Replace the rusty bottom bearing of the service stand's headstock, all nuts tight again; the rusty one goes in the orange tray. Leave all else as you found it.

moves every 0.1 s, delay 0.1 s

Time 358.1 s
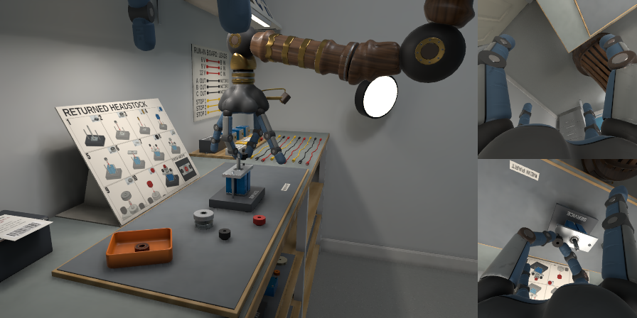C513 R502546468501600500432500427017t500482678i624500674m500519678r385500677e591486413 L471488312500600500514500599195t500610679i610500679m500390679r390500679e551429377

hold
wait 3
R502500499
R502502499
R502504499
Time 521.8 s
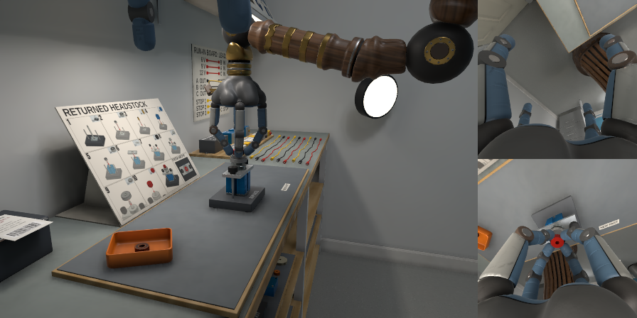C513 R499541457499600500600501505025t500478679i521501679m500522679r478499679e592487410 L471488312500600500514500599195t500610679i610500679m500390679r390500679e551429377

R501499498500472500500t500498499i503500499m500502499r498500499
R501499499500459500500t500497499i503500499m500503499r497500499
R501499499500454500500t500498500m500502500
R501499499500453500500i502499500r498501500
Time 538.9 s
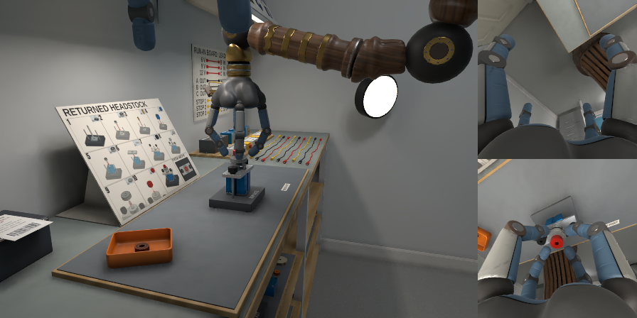C513 R499542457500600500600500504049t500466679i535500679m500534679r465500679e592487410 L471488312500600500514500599195t500610679i610500679m500390679r390500679e551429377

hold
Re495500496
hold
hold
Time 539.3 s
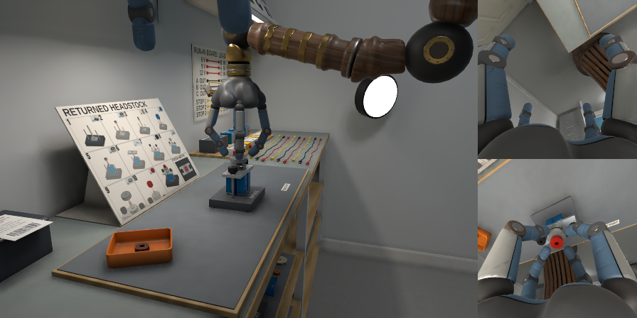C513 R499542457500600500600500504049t500466679i535500679m500534679r465500679e591487409 L471488312500600500514500599195t500610679i610500679m500390679r390500679e551429377

hold
Re494499495
hold
hold
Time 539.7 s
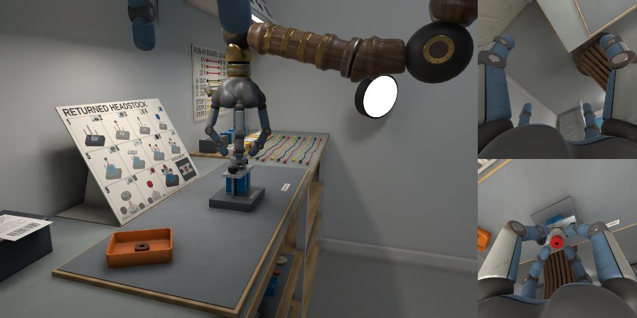C513 R499542458500600500600500504049t500466679i535500679m500534679r465500679e591487408 L471488312500600500514500599195t500610679i610500679m500390679r390500679e551429377

Re494500495
hold
Re494499494
hold
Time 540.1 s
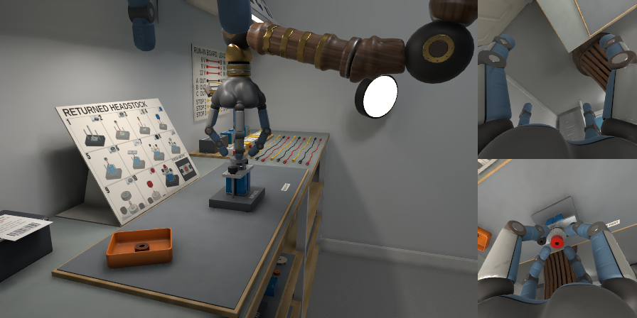C513 R499542457500600500600500504049t500466679i535500679m500534679r465500679e590487407 L471488312500600500514500599195t500610679i610500679m500390679r390500679e551429377

Re492499492
hold
Re492498491
Re491498489
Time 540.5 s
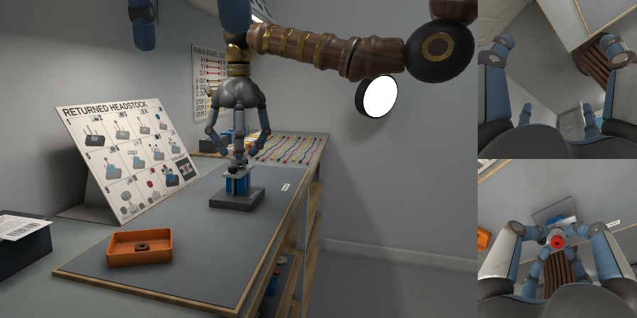C513 R499542457500600500600500504049t500466679i535500679m500534679r465500679e589487405 L471488312500600500514500599195t500610679i610500679m500390679r390500679e551429377

Re490498488
Re489498487
Re488497486
Re487497485
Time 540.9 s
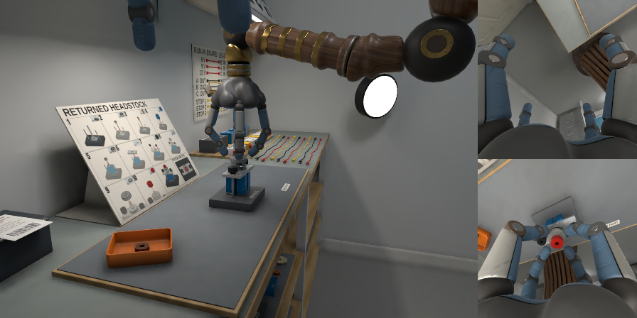C513 R499542457499600500600501504049t500466679i535500679m500534679r465500679e586486401 L471488312500600500514500599195t500610679i610500679m500390679r390500679e551429377

Re485496483
Re484495482
Re483494481
Re482493480
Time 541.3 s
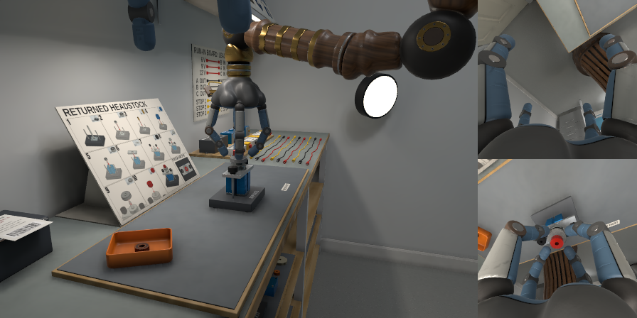C513 R499542457499600500600501504049t500466679i535500679m500534679r465500679e582485394 L471488312500600500514500599195t500610679i610500679m500390679r390500679e551429377

Re482492481
Re481492481
Re481491481
R501496498e482491484
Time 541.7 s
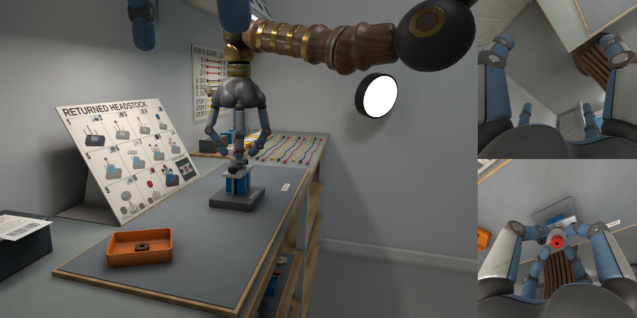C513 R499542457499600500600501504049t500466679i535500679m500534679r465500679e575482386 L471488312500600500514500599195t500610679i610500679m500390679r390500679e551429377

R501486497
R501476497
R501465498
R502460499
